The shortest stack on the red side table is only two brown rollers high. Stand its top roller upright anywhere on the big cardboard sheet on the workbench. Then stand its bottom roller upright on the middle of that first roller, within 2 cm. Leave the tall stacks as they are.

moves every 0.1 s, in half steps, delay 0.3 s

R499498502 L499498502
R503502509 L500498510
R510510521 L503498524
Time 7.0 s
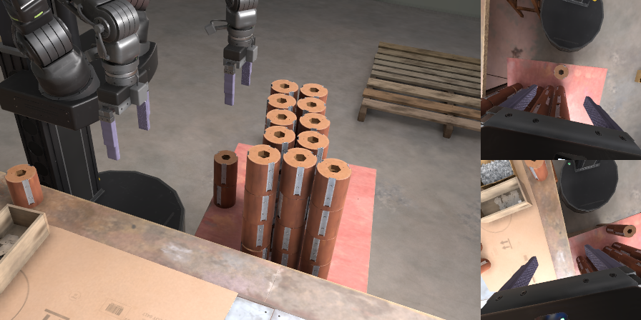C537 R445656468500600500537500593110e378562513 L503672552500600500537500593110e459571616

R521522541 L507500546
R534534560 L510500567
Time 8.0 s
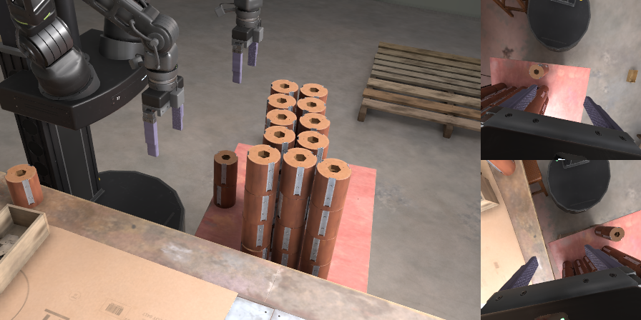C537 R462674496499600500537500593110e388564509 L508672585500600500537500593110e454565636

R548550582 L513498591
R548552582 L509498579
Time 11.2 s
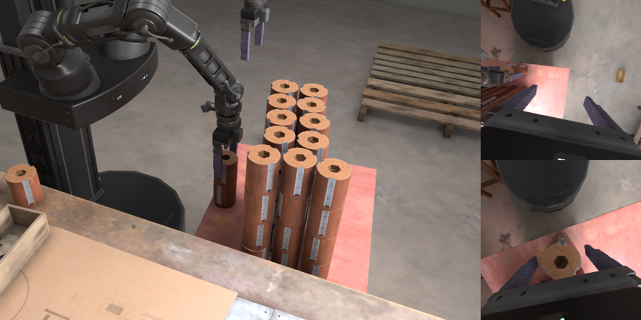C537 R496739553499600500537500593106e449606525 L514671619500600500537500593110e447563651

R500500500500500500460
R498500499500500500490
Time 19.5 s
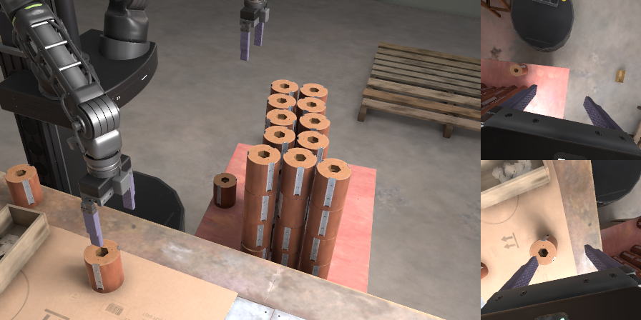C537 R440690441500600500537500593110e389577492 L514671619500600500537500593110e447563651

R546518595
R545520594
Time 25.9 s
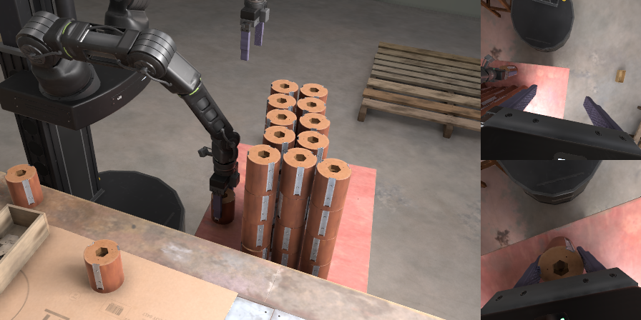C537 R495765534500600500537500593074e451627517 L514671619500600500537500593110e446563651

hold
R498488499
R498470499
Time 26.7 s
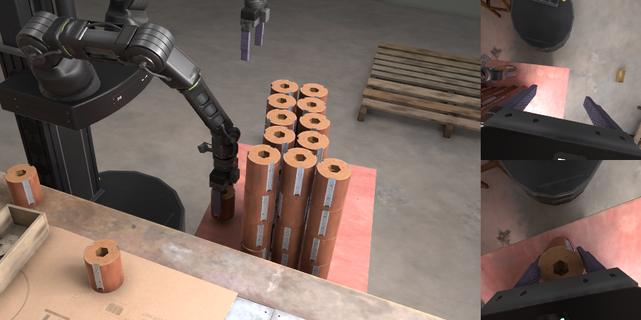C537 R495759534500600500537500593074e450621516 L514671619500600500537500593110e446563651

R490456486
R493480493
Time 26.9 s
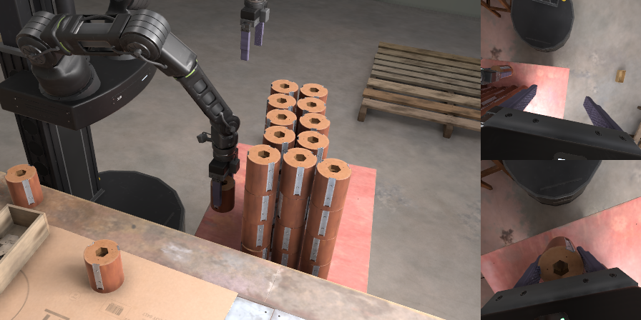C537 R495749533500600500537500593074e448613515 L514671619500600500537500593110e446563651

R498492496
hold
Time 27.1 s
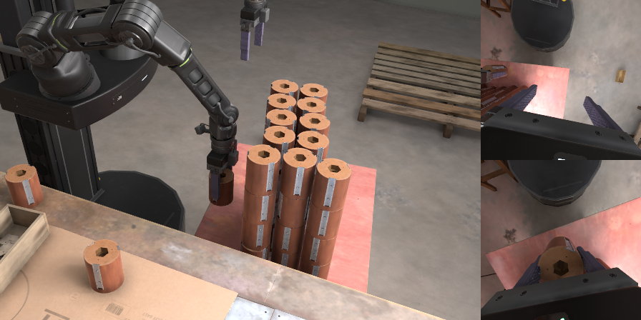C537 R493741531500600500537500593074e445606513 L514671619500600500537500593110e446563651

hold
R495484494
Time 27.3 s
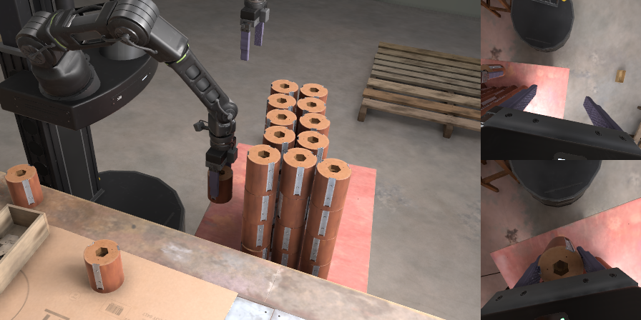C537 R493739530500600500537500593074e443604512 L514671619500600500537500593110e446563651

R489468485
R482448470
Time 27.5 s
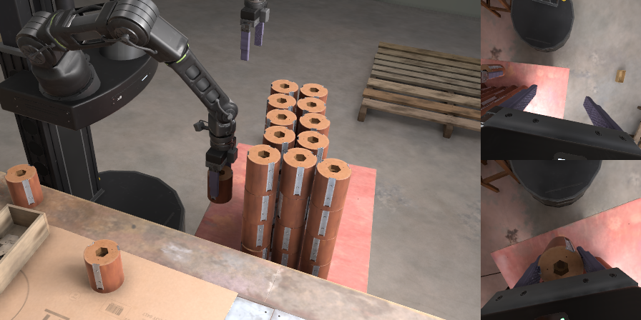C537 R493739530499600500537500593074e443604512 L514671619500600500537500593110e446563651

R475434456
R469422447e442448460
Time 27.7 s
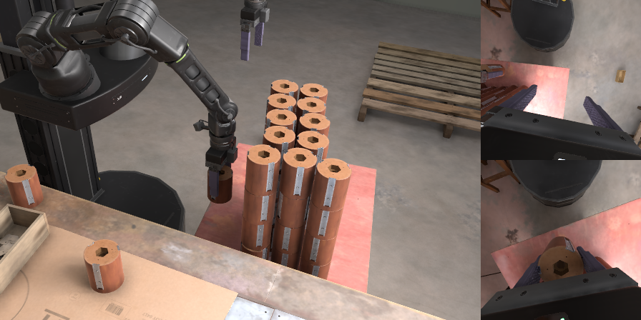C537 R492738529500600500537500593074e443603511 L514671619500600500537500593110e446563651

R465416442
R464416439
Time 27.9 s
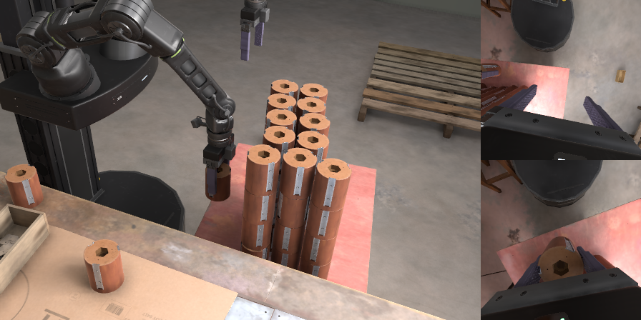C537 R491733526500600500537500593074e439599509 L514671619500600500537500593110e446563651

R463416441
R464418439
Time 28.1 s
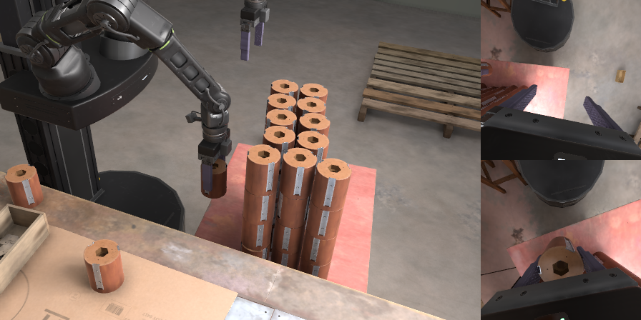C537 R487724521500600500537500593074e433593505 L514671619500600500537500593110e447563651

R462422435
R457428432
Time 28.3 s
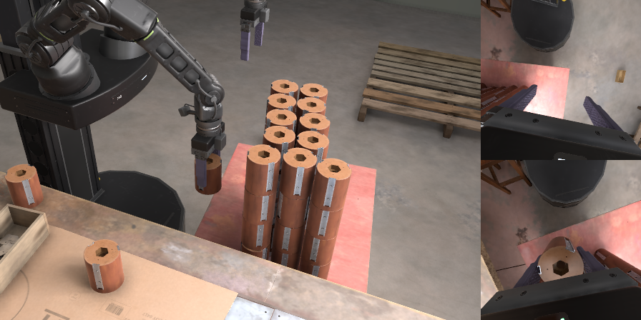C537 R484715514500600500537500593074e425587502 L514671619500600500537500593110e447563651

R455432428
R456438423
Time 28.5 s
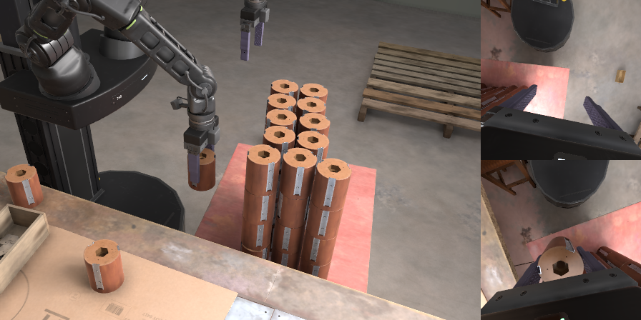C537 R479704505500600500537500593074e413579500 L514671619500600500537500593110e447563651

R454444422
R450450417
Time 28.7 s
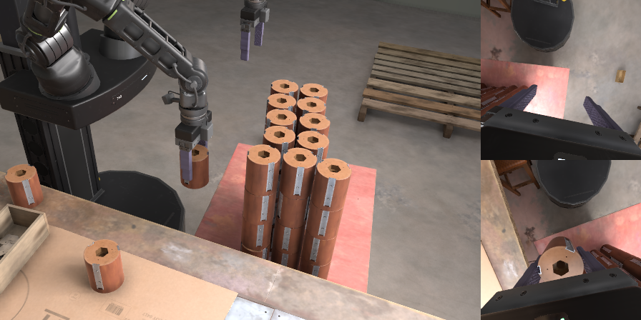C537 R474696497500600500537500593074e405575499 L514671619500600500537500593110e447563651

R450458414
R448466413
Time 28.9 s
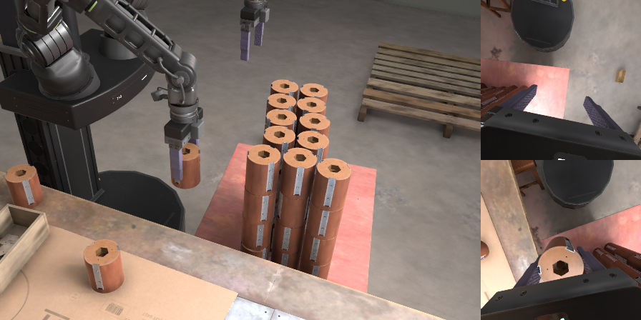C537 R469690489500600500537500593074e399572500 L514671619500600500537500593110e447563651

R446470412
R445474411
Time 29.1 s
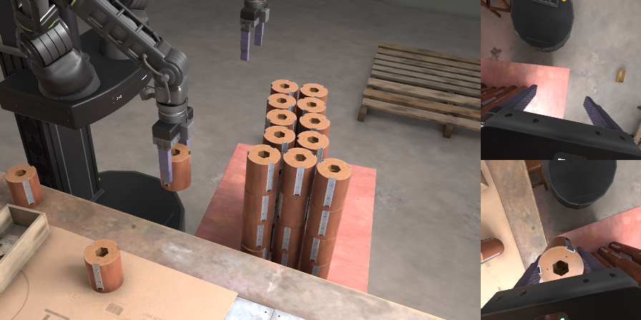C537 R465686482500600500537500593074e396571500 L514671619500600500537500593110e447563651

R446478409
R446480409
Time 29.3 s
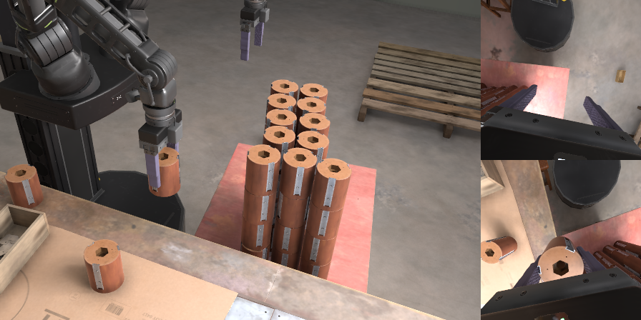C537 R458682469500600500537500593074e391570500 L514671619500600500537500593110e447563651

R445480411
R445480411
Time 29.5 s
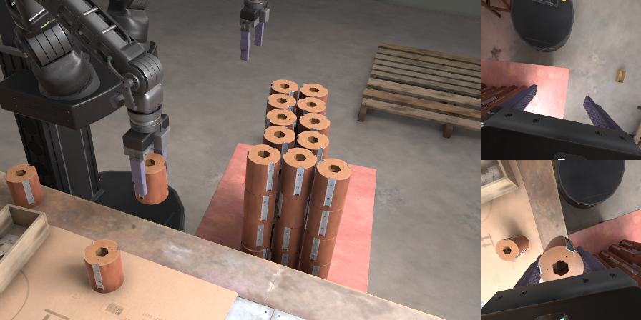C537 R453680462500600500537500593074e390570499 L514671619500600500537500593110e447563651

R445488411e489524473
R453512424
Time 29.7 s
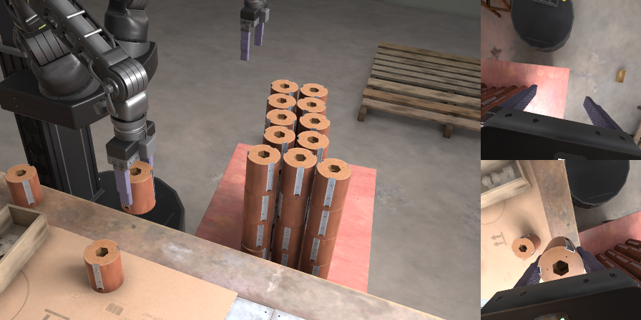C537 R446677449500600501537500593074e388572497 L514671619500600500537500593110e447563651

R463536441
R479546464
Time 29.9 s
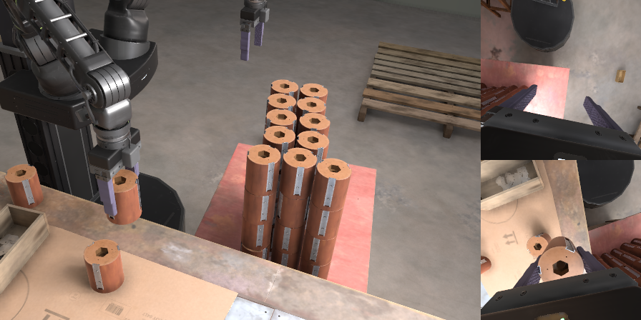C537 R441676441500600501537500593074e387573496 L514671619500600500537500593110e447563651

R489546485
R497534498
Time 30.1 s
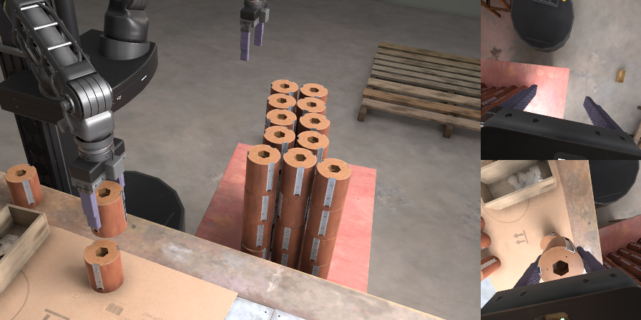C537 R436677432500600501537499593074e386576492 L514671619500600500537500593110e447563651

R501522503
R501512503
